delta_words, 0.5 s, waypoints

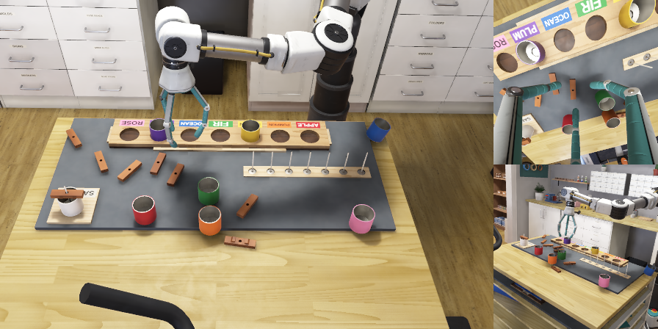R -143 825 888, 1 99 -12, 67 -10 -74, 68, tips 0 -41 199, 35 20 200, -35 20 199. Base. Camera 1818, 2 72 69, 100 -3 0

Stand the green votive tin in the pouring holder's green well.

R right 68 down 18 near 100 tipaway 6 open 1t500500500i500500500m500500500 B500500500
